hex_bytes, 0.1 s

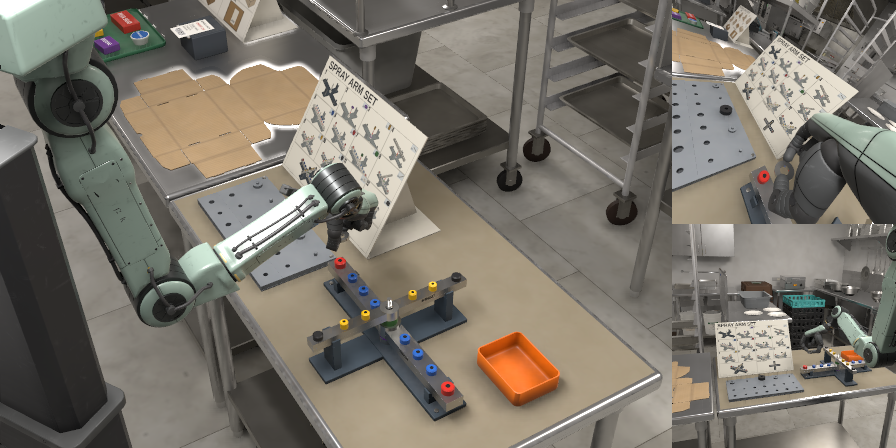R -36 1124 1374, -14 99 8, 42 -1 91, 12, tips 22 34 129, 23 76 131, 8 54 76, -14 52 67. Base. Camera 1265, -3 62 78, 100 4 0

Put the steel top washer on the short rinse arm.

70D7567DC800800800FFF800800800800800800800800800800800800800800800
